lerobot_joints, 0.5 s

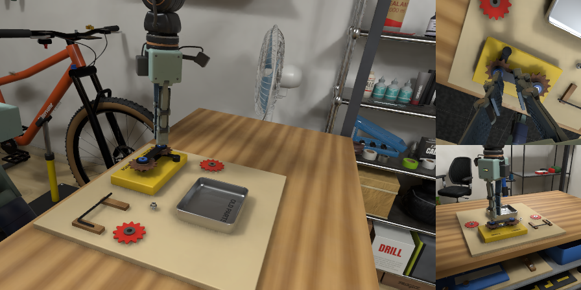R joints -44 32 -37 93 20 62 143, 521 157 105, 1 0 -100, 63 -77 1, 20. Torso joints 323. Base. Camera 825 -412 372, -26 88 -41, 94 33 10
{"j1.pos": -44.3, "j2.pos": 31.6, "j3.pos": -36.5, "j4.pos": 93.2, "j5.pos": 20.4, "j6.pos": 61.8, "j7.pos": 142.9, "grip.pos": 15, "t1.pos": 323.4, "forward.pos": 0.0, "left.pos": 0.0, "turn_left.pos": 0.0}

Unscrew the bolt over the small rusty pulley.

{"j1.pos": -48.7, "j2.pos": 32.6, "j3.pos": -40.1, "j4.pos": 93.6, "j5.pos": 23.0, "j6.pos": 62.1, "j7.pos": 161.2, "grip.pos": 15, "t1.pos": 323.4, "forward.pos": -0.1, "left.pos": 0.0, "turn_left.pos": 0.0}
